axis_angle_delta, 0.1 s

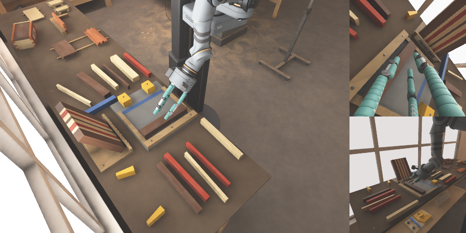R 332 -437 93, 10 -70 -71, 9 -70 71, 49. Base. Camera 916 -710 863, -54 32 -78, 51 86 0

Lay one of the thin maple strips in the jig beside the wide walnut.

position: -3.5 -2.7 1.4; rotation: 0.00 0.00 -1.00 6.0; gripper: 2.6
base: 0.0 0.0 0.0
